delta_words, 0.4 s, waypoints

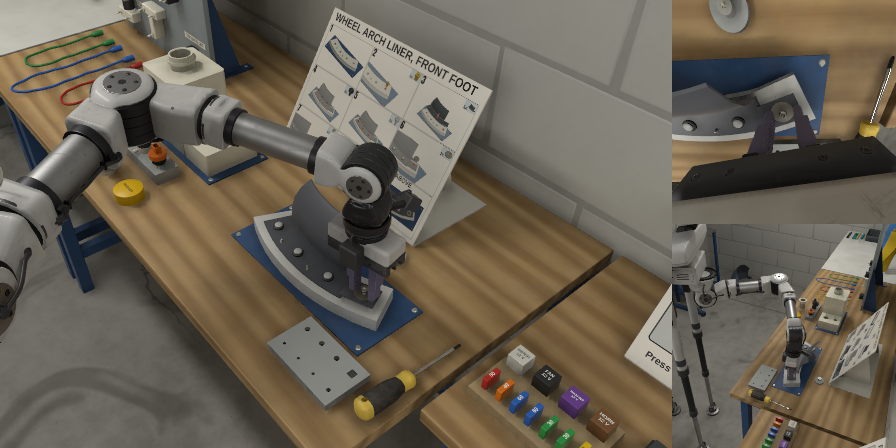R 41 760 721, 0 100 1, 77 1 -64, 26. Base. Camera 814, 0 66 75, 100 0 0

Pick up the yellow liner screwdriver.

R up 6 open 16 B500500500
